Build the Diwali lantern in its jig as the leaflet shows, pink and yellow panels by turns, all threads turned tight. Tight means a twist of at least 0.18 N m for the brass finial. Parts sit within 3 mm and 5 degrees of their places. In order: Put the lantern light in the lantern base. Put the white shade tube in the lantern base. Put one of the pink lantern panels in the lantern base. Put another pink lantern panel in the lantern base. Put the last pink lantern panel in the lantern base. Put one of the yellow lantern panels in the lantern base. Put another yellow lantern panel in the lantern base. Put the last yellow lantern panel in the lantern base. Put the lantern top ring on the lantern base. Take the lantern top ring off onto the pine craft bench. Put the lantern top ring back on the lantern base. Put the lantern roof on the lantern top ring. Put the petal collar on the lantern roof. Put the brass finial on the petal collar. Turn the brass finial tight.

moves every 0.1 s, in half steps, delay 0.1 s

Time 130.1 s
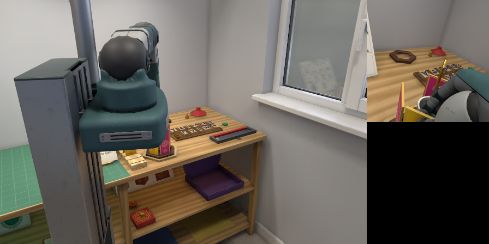C522 R459644584463588529550492586000t516540624i521554625m505554625e467522503

R502510499
R502508499
R499504498
hold
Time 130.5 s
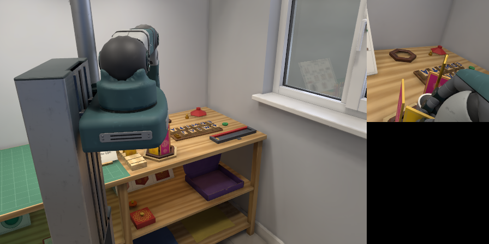C522 R460646584463588529550492586000t516540624i521554625m505554625e467524503

hold
R500502500
R501502502t501507498i500495498m500497499
Rt499500500i500499500m500499500
R501502502t500498500i500502500m500502500
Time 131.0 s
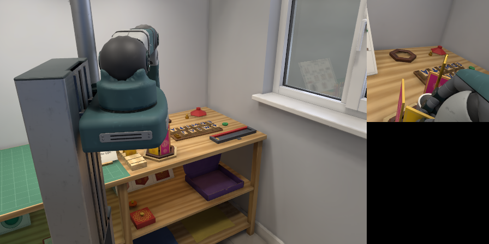C522 R459646584463588529550492586000t516540624i521554625m505554625e467524504

Rt500497500i500503500m500503500
hold
hold
hold
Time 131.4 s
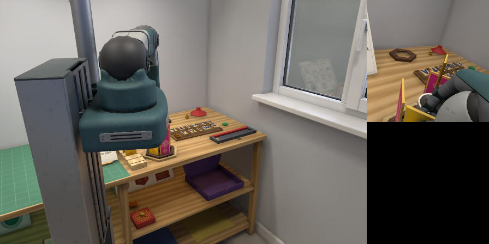C522 R460647584463588529550492586005t516537624i521557625m505557625e467525504

Rt500499500
hold
hold
Rt500494500i500506500m499506500
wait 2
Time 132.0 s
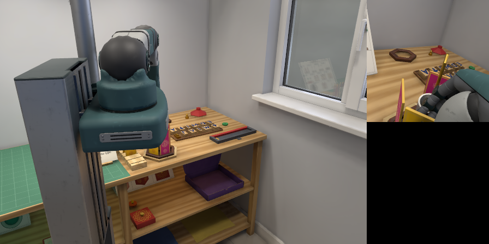C522 R460646584463588529550492586012t516533624i521560625m504560625e467525504

Rm500502500
hold
hold
hold
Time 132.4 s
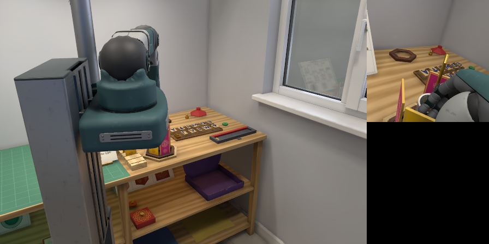C522 R460646584463588529550492586018t516530624i521563625m504563625e467525504

hold
R500496500
R500476500
R500456500
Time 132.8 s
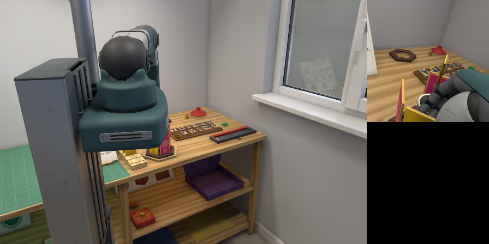C522 R460646584463588529550492586018t516530624i521563625m504563625e467525503

R494446501500494496500
R486452503497488490500
R474470506496480482500
R467488505496474478500
